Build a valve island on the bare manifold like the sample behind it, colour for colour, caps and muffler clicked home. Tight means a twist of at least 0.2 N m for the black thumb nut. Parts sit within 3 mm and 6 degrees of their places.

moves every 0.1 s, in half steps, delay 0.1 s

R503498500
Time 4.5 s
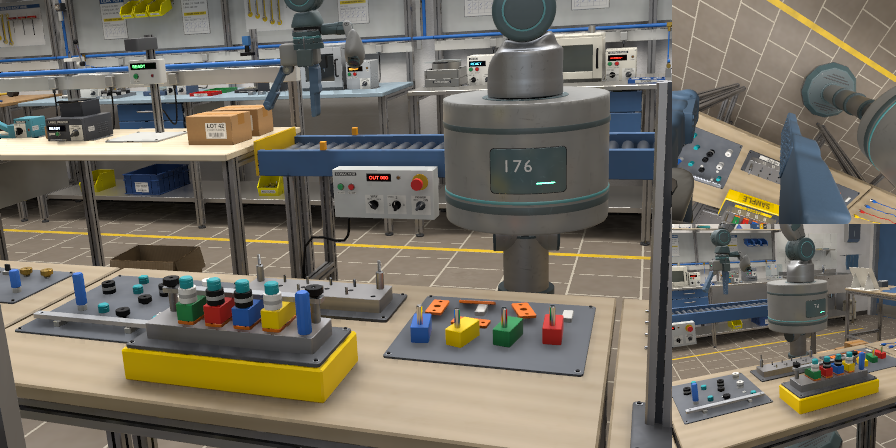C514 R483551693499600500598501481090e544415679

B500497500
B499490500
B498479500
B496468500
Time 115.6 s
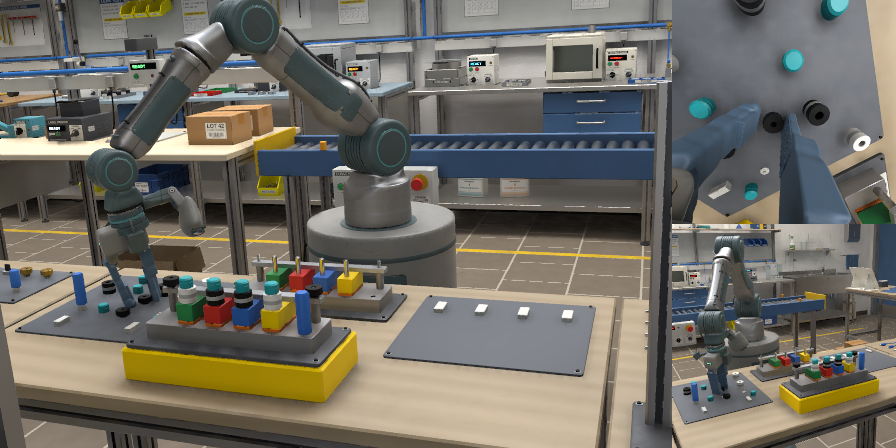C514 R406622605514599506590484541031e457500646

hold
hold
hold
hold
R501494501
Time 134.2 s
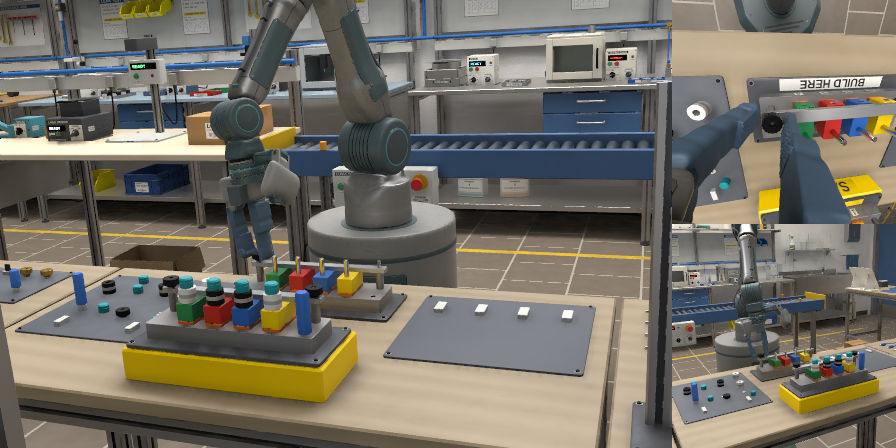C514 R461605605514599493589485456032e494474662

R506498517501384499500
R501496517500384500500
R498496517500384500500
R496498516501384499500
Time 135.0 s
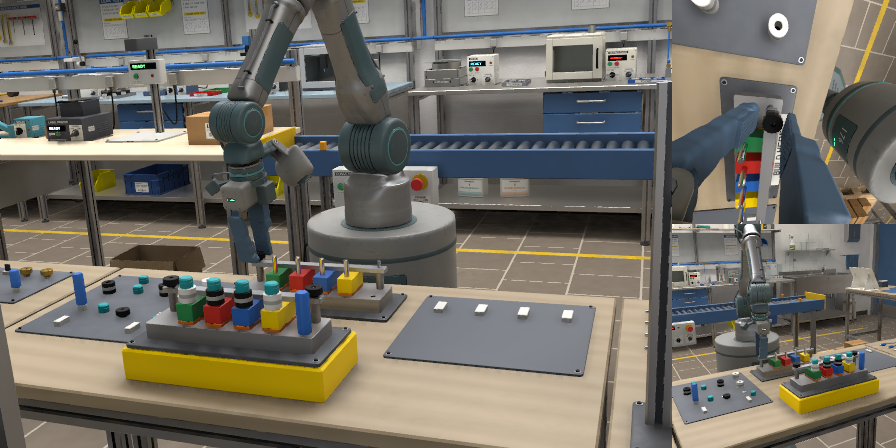C514 R458605611505599514529485594032e495475657

R487498502500386500500
R489498498500384500500
R493496496501414501500
R497496497501460501500
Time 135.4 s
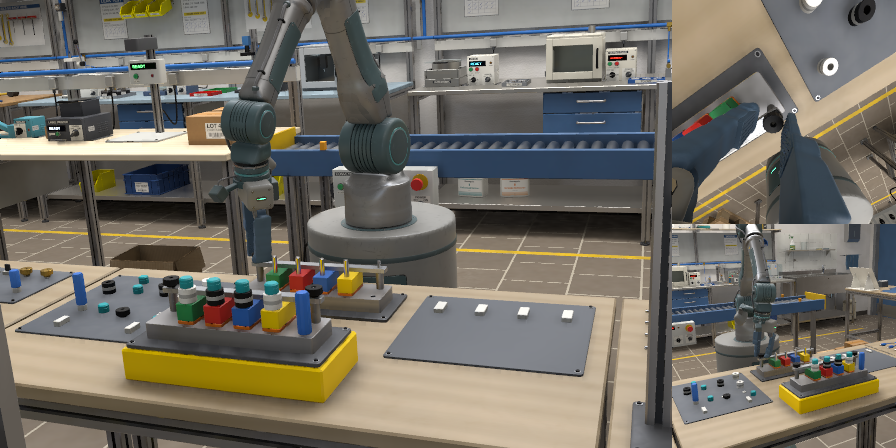C514 R456605610493599514454484588032e497475658

hold
hold
R501498501499502501481
hold
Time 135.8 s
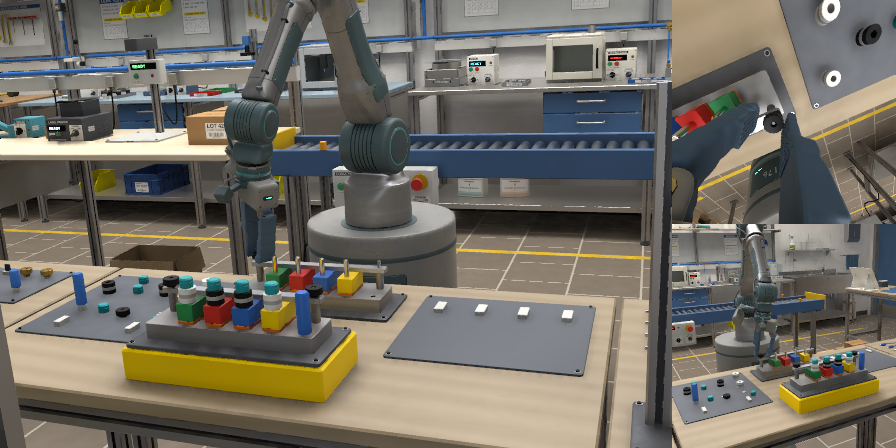C514 R455605610492599514451484586031e497474658

hold
hold
hold
R503498503499512499500
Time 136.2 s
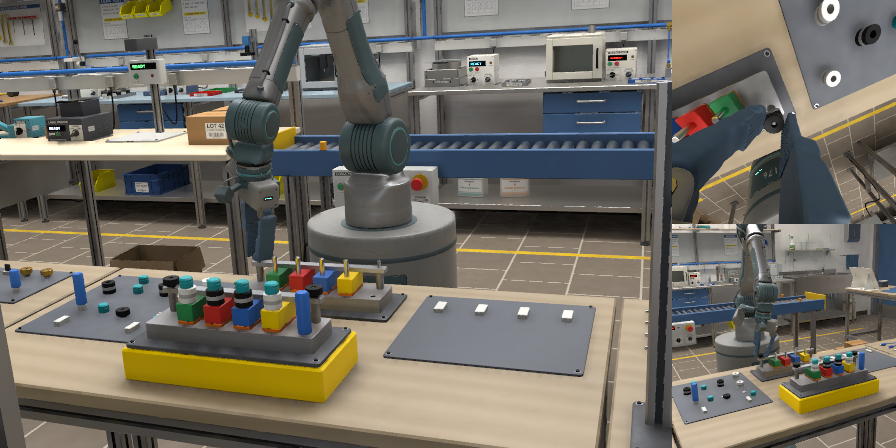C514 R455605610492599514451484586024e497474658

R504498504499532499500
R509498505499562499500
R513498504499592501500
R514498502499610501500
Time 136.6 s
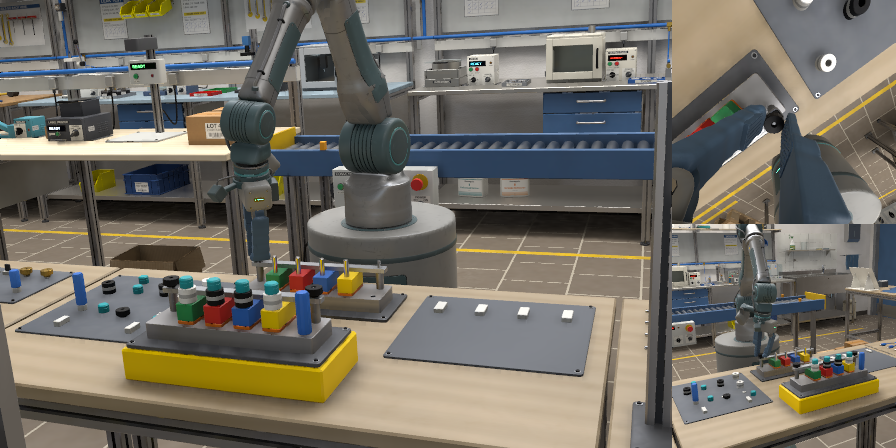C514 R457605610498599516492484598024e496475657

R517498499500614500500
R514498497500616500500
R514498494499616501500
R512498492499616501500
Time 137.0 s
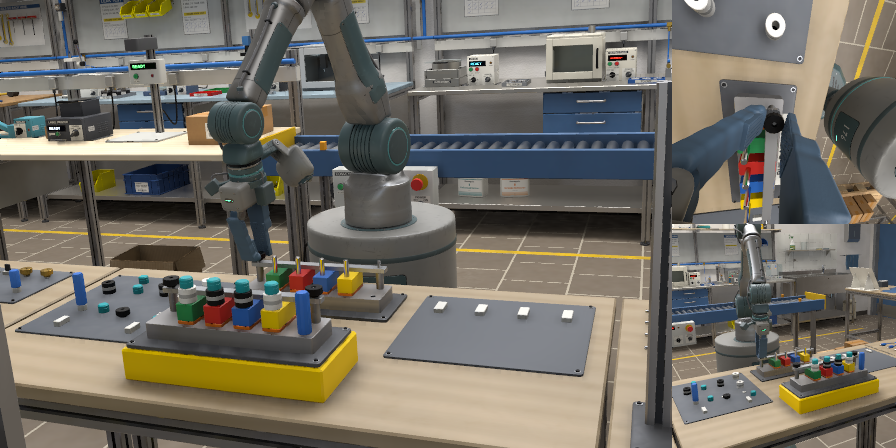C514 R459605610511599511569484570024e493476657

R509498490499616501500
R508498488499616501500
R504498487500614503500
R501498487500614503500
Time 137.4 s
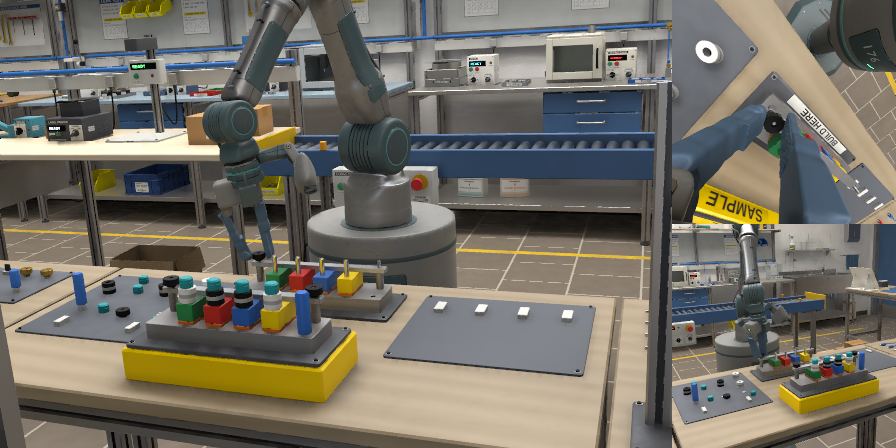C514 R460605607516599499598484494024e493475660

R498498487500616503500
R495498487499616501500
R493498490500616503500
R491498492500614503500
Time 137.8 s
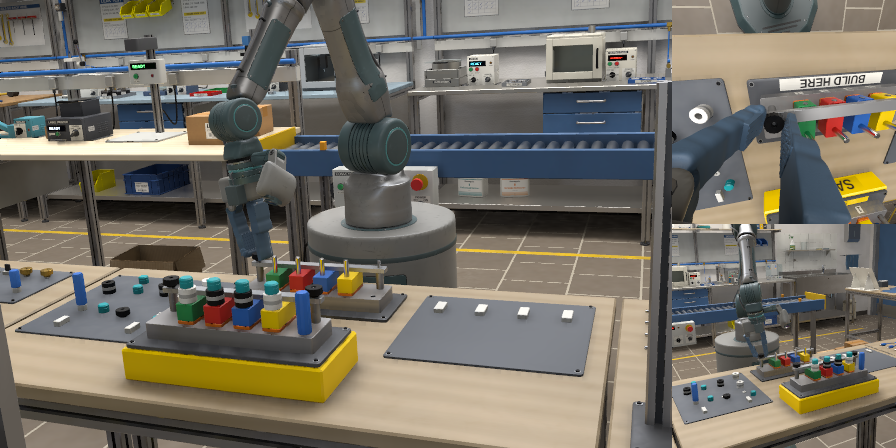C514 R459605604510599487559484421024e495473663

R488498495501614501500
R489498498500612500500
R489498500500606503500
R489498503500602503500
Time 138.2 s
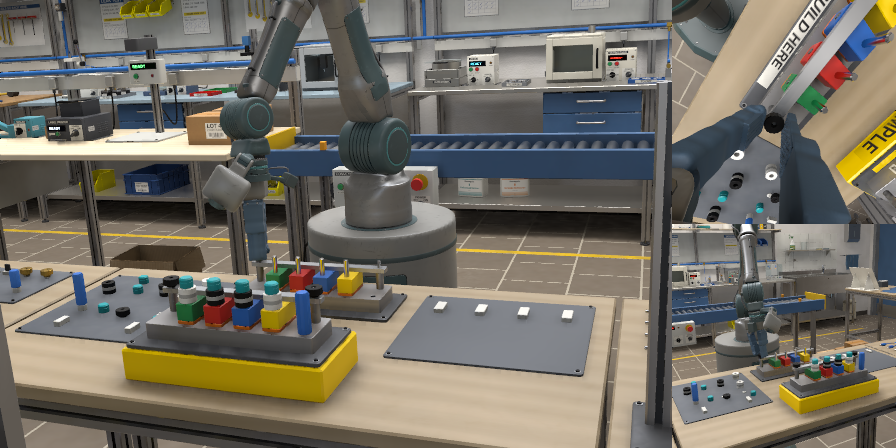C514 R457605604497599485482484403024e498472665

R490498505500600500500
R492498506500600500500
R492498509500600500500
R493498510501600501500
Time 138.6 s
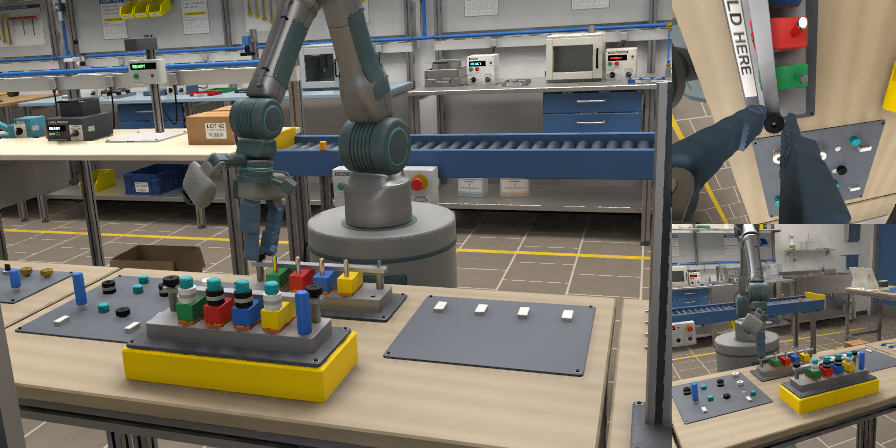C514 R454605605488599490421485441024e500472664

R496498510501582501500
R499498507500558503500
R500498506499542501500
R500498506499538501500
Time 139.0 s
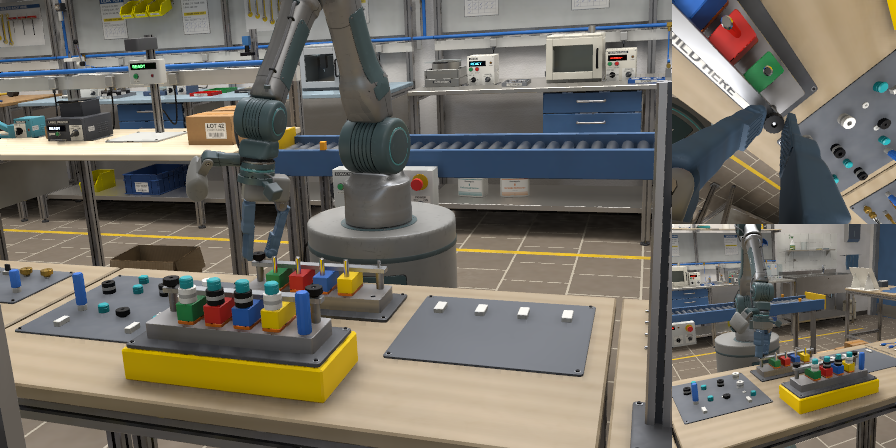C514 R454605607485599497402485485024e500472663

R500498506500538500500
R500498506501538501500
R500498506501528501500
hold
